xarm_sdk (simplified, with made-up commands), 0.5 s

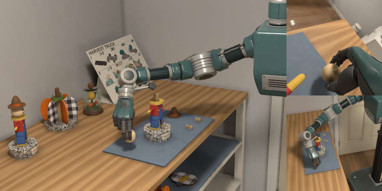R 583 97 81, 1 0 -100, -25 97 0, 41, tips 15 17 124, 25 73 125, 6 73 125, -10 40 60, -21 40 54. Base. Camera -116 1485 816, 39 -85 -35, -92 -40 -5
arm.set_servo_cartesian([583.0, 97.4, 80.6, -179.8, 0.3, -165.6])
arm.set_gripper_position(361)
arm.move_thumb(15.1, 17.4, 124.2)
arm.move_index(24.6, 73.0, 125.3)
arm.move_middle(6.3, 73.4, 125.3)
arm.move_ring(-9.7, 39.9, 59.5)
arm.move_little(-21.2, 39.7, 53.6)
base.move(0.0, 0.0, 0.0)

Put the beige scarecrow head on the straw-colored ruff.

arm.set_servo_cartesian([577.8, 86.3, 114.2, -180.4, 0.0, -187.7])
arm.set_gripper_position(228)
arm.move_thumb(16.5, 39.1, 119.2)
arm.move_index(22.9, 61.7, 123.0)
arm.move_middle(6.1, 62.5, 122.1)
arm.move_ring(-9.7, 41.3, 56.9)
arm.move_little(-21.3, 41.1, 51.5)
